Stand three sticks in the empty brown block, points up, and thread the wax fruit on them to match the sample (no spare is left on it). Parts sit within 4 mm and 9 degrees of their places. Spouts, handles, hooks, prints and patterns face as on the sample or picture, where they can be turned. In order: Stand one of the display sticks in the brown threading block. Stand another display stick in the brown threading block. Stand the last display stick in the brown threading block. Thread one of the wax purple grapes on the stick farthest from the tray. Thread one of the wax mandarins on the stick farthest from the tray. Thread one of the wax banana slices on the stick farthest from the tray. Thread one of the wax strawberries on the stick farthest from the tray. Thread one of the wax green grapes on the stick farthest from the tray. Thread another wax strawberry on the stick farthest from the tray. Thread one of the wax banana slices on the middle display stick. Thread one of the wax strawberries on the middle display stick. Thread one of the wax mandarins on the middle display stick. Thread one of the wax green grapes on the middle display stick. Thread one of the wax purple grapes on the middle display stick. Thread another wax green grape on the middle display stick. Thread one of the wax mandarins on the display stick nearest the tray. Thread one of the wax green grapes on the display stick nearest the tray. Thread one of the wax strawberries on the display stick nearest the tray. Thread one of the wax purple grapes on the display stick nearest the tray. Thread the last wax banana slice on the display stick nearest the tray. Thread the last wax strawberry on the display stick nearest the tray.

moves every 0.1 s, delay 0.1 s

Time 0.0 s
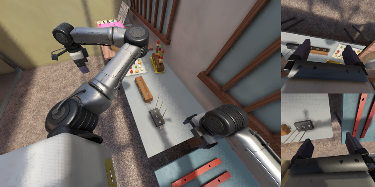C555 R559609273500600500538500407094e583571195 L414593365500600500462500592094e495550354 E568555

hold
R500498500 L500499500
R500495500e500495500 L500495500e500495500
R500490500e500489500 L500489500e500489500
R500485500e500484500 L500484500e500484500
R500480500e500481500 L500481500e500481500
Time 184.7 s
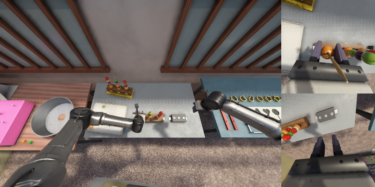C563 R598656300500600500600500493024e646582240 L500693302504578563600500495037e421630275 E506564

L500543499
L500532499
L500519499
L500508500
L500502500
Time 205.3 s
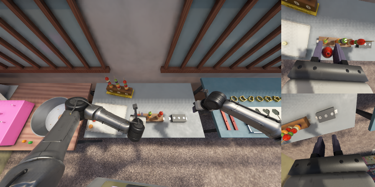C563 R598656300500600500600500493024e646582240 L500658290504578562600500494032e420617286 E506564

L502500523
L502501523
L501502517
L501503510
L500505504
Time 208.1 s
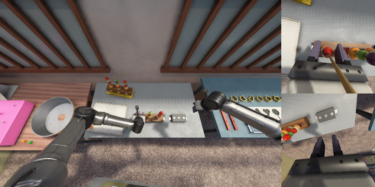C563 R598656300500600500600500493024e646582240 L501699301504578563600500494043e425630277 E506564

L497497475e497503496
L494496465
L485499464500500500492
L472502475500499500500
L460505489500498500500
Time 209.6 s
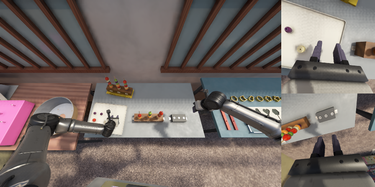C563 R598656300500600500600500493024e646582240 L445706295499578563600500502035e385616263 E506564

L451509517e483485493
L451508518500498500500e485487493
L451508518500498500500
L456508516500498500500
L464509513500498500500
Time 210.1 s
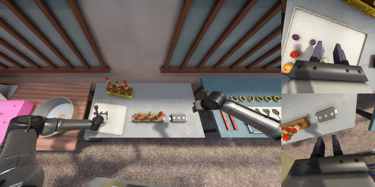C563 R598656300500600500600500493024e646582240 L418711304496578563600500506035e375609258 E506564

L476510509
L487510505
L495508501
L499505500
L500503500
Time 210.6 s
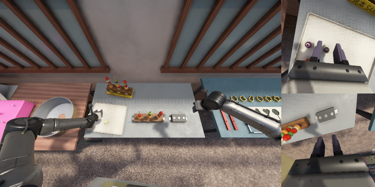C563 R598656300500600500600500493024e646582240 L406716308495578563600500508035e374609256 E506564

hold
L500500500
hold
hold
L500506500
L500514500
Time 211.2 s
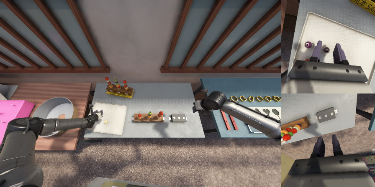C563 R598656300500600500600500493024e646582240 L406717308495578563600500508035e375610256 E506564

L502520500
L501522500
L500518500
L500512499
L500506500
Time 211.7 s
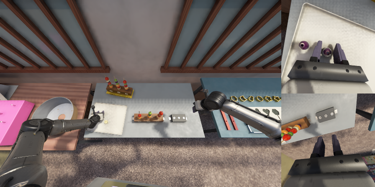C563 R598656300500600500600500493024e646582240 L406727309495578563600500508035e380617256 E506564

hold
hold
L500500500500499500486
hold
L500500500500500500500
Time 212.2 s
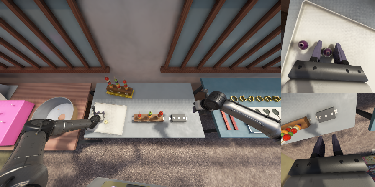C563 R598656300500600500600500493024e646582240 L406728309495578563600500508035e381618256 E506564

hold
hold
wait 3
L500500500500500500495
hold
hold
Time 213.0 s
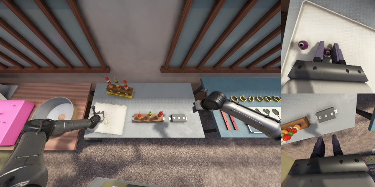C563 R598656300500600500600500493024e646582240 L406728309495578563600500508025e381618256 E506564

L500491500
L501480500
L504469499e485476504
L510462498500501500500
L523463495
L535468492500502500500
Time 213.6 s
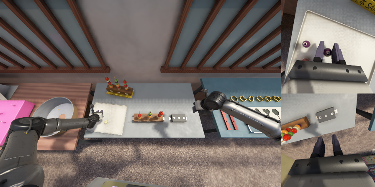C563 R598656300500600500600500493024e646582240 L408716308495578563600500508024e375609257 E506564

L542472491
L544473491500502500500
L544473491500502500500
L544474490500502500500e510500514
L544474490500502500500e513501516
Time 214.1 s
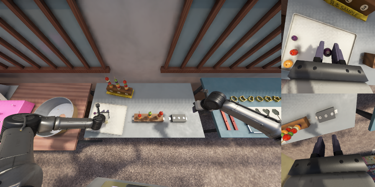C563 R598656300500600500600500493024e646582240 L430699304497578563600500505024e375606261 E506564

L544474491500502500500e515503515
L544473490500502500500e517505515
L544473490500502500500e520506517
L543474491e523507518
L543474491500502500500e526507518
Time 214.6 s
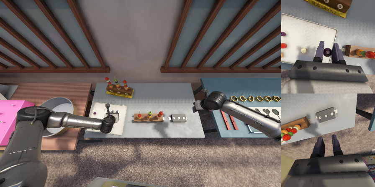C563 R598656300500600500600500493024e646582240 L454685299499578563600500501024e384607270 E506564

L543474490e529508518
L544473490500502500500e532508519
L544473491500502500500e535507519
L543474491500502500500
L543474490500502499500
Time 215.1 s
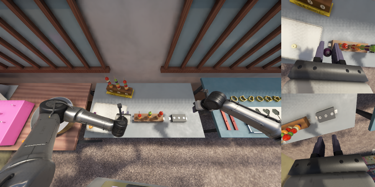C563 R598656300500600500600500493024e646582240 L477670294501578563600500498024e400611280 E506564

L541475490500502499500
L535479492
L526484495500501500500
L516492497
L508500498
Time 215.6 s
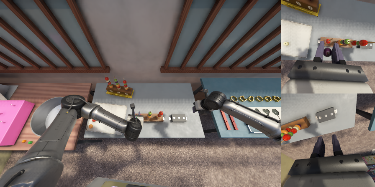C563 R598656300500600500600500493024e646582240 L497658290504578563600500495024e419614287 E506564

L503503499
L501503500
hold
hold
hold
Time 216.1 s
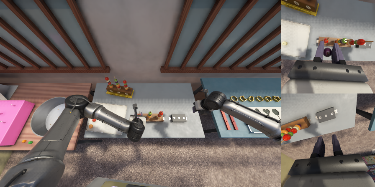C563 R598656300500600500600500493024e646582240 L500658290504578563600500494024e421615288 E506564

L501501508
L501501517
L502500523
L502501524
L501503517
L501504509
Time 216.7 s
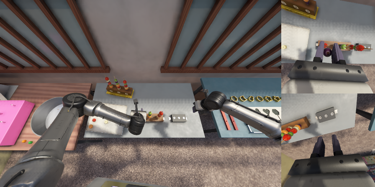C563 R598656300500600500600500493024e646582240 L500659299504578562600500494024e420612289 E506564

L501506503
L500509501
L500516500
L500525499
L500535499
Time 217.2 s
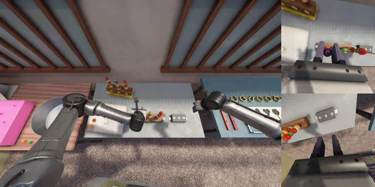C563 R598656300500600500600500493024e646582240 L500664302504578563600500494024e420613288 E506564

L500543499
L499545499
L500542499
L500530499
L500518500
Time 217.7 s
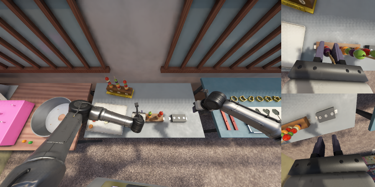C563 R598656300500600500600500493024e646582240 L500685301504578563600500494024e422622283 E506564

L499509500
hold
hold
hold
L500499501500500500511
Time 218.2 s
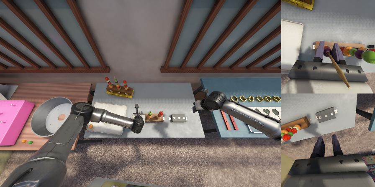C563 R598656300500600500600500493024e646582240 L500691301504578563600500494024e423624281 E506564

hold
hold
hold
hold
hold
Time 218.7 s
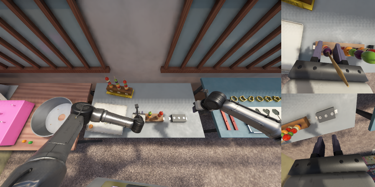C563 R598656300500600500600500493024e646582240 L500690301504578563600500494036e423624281 E506564

L500500498e502498502
L500499491
L499498482
L496498471
L491498465500500500505
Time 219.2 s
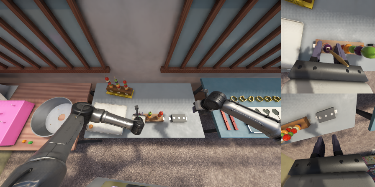C563 R598656300500600500600500493024e646582240 L500690297504578563600500494035e423625281 E506564

L482501471
L472506483
L461511496
L454514503
L451516505e462487492
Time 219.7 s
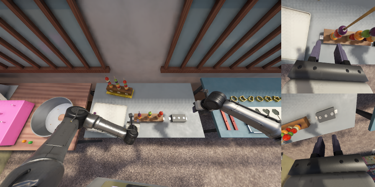C563 R598656300500600500600500493024e646582240 L489692285504578563600500494040e413626275 E506564

L451516505e464486491
L451515506e464486489
L451515505e466486487
L450515505e468486486
L451516505e471486486
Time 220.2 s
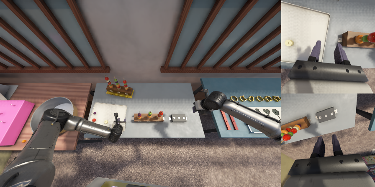C563 R598656300500600500600500493024e646582240 L462700287504578563600500494040e393619269 E506564

L451516506
L451515506
L451515505
L454515505
L462514504
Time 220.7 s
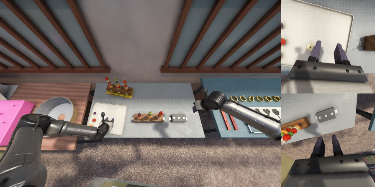C563 R598656300500600500600500493024e646582240 L435709289504578563600500494040e379612260 E506564

L472514503e495498495
L484512502
L494509501
L498507500
L499504500
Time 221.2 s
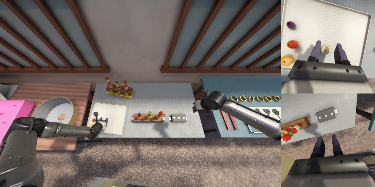C563 R598656300500600500600500493024e646582240 L422716290504578563600500494040e376611257 E506564

hold
hold
L501500500
hold
L500500500
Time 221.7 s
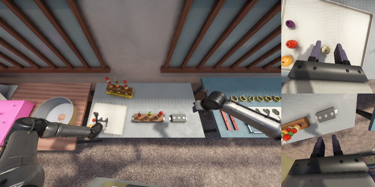C563 R598656300500600500600500493024e646582240 L421717290504578563600500494040e376611257 E506564

hold
L500504500
L500510500
L501516499
L501521499
L500521499
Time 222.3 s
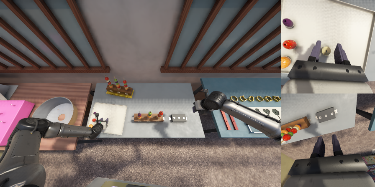C563 R598656300500600500600500493024e646582240 L421721290504578563600500494040e378614257 E506564

L500516500
L499509500
hold
hold
L500500500500500500486
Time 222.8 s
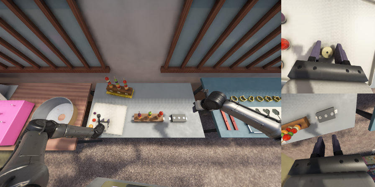C563 R598656300500600500600500493024e646582240 L421728290504578563600500494040e382619256 E506564

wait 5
L500500500500500500495
hold
hold
L500491500
L501481500
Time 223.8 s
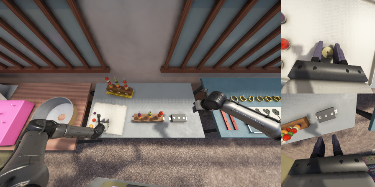C563 R598656300500600500600500493024e646582240 L421728290504578563600500494031e382619256 E506564

L503470500
L509462500e486477505
L521461500e493481509
L533464500
L540468499
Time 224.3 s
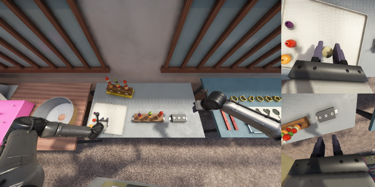C563 R598656300500600500600500493024e646582240 L426711290504578563600500494031e376610258 E506564

L541470499
L541470499
L542470499
L542470499e520503519
L541470499e523503520
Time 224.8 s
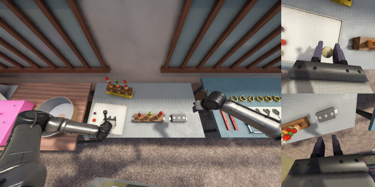C563 R598656300500600500600500493024e646582240 L448694290504578562600500494031e381609265 E506564

L541470500e525504520
L540471499e527505519
L541470499
L541470499
L541470499
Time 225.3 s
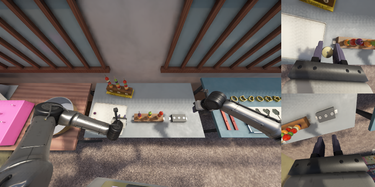C563 R598656300500600500600500493024e646582240 L470678290504578562600500494031e394611276 E506564

L541470499
L540471499
L538472499
L532477499
L524483499
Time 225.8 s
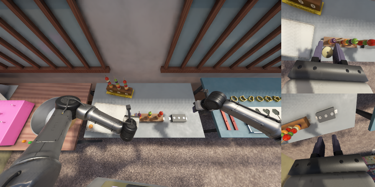C563 R598656300500600500600500493024e646582240 L492662290504578563600500494031e414613286 E506564

L515492499
L508499500
L503503500
L501503500
hold
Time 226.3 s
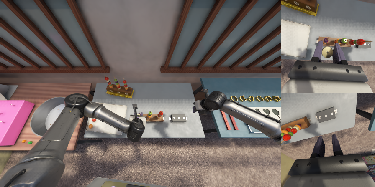C563 R598656300500600500600500493024e646582240 L500658290504578563600500494031e422614289 E506564

hold
hold
L500500508
L501501516
L501501521
L501501522
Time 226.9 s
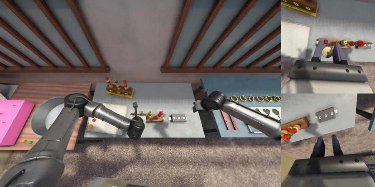C563 R598656300500600500600500493024e646582240 L500658293504578563600500494031e421613289 E506564

L501501518
L501503512
L500504506
L500506501
L500511499
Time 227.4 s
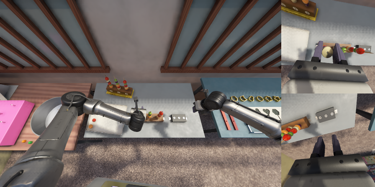C563 R598656300500600500600500493024e646582240 L500660301504578563600500494031e420610290 E506564

L501517499
L500526500
L500534500
L500538499
L500536499e506512493
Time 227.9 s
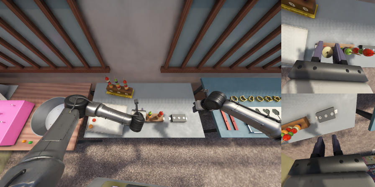C563 R598656300500600500600500493024e646582240 L500671301504578563600500494031e421616287 E506564

L500527499
L500516500
L500508500
hold
hold
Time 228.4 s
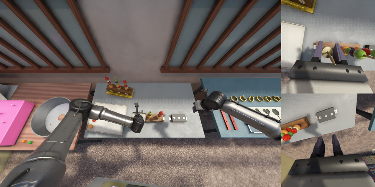C563 R598656300500600500600500493024e646582240 L500684301504578563600500494031e423620284 E506564

hold
L499499500500500501511
hold
L500500500
hold
hold
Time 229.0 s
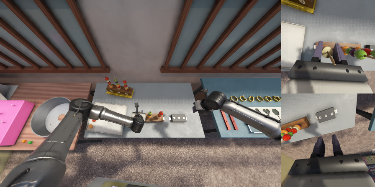C563 R598656300500600500600500493024e646582240 L500684301503578563600500494031e423620285 E506564

hold
L500499495
L499498486
L497498475
L493497466
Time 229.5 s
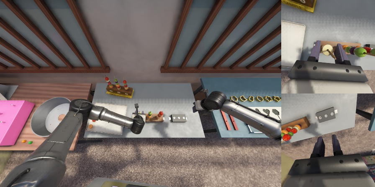C563 R598656300500600500600500493024e646582240 L500683298503578563600500494042e423621284 E506564

L485500467500499500500
L473505478500498500500
L462509492500497500500
L453512502500497500500
L449515505500496500500
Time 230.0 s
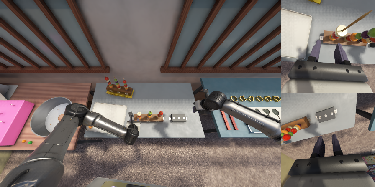C563 R598656300500600500600500493024e646582240 L489685285502578563600500497042e414624278 E506564

L447516505500496500500
L448515506500496500500e461485487
L448515506500496500500e464483487
L448515507500496500500e466484484
L448515506500496500500e467485483
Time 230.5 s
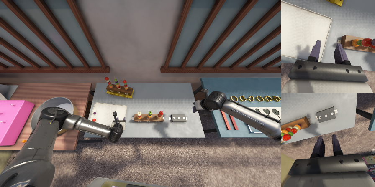C563 R598656300500600500600500493024e646582240 L461693288497578563600500504042e392617270 E506564

L448515505500496500500e470485483
L448515505500496500500e473485483
L448515506500496500500
L448515506500496500500
L448515506500496500500
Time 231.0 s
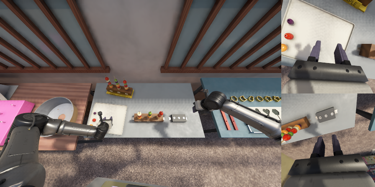C563 R598656300500600500600500493024e646582240 L432701290493578562599500512042e377609260 E506564

L448514506500496500500
L448514506500496501500
L449515505500496501500e490493490
L454515505500497500500e493495493
L462514505500497500500e496499494
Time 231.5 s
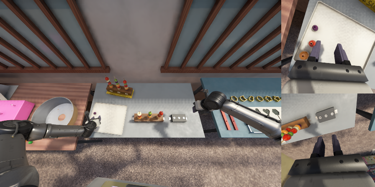C563 R598656300500600500600500493024e646582240 L404710292488578562598500519042e369604252 E506564

L473513503500498500500e499503495
L486511501e502505499
L495508500
L499505501
L500503500
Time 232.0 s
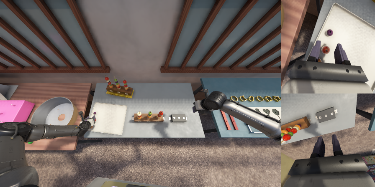C563 R598656300500600500600500493024e646582240 L391716293487578561598500521042e368605250 E506564

hold
hold
hold
L499507500
L499514500
L500520500
